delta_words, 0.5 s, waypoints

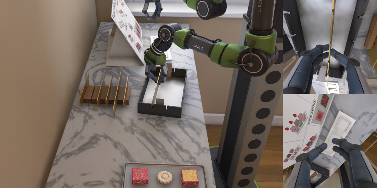R 54 704 1627, 0 100 0, 85 0 53, 12, tips 0 -15 145, 12 14 146, -12 14 146. L 69 797 1181, 12 99 4, -97 11 21, 0, tips 0 6 144, 12 -7 146, -12 -7 147. Base. Camera 1725, 0 59 80, 100 0 0

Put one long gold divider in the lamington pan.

R near 1 close 1t500500500i500499500m500499500 L down 22 away 2 tipnear 3 tipleft 1t500472482i500523488m500526485 B500500500
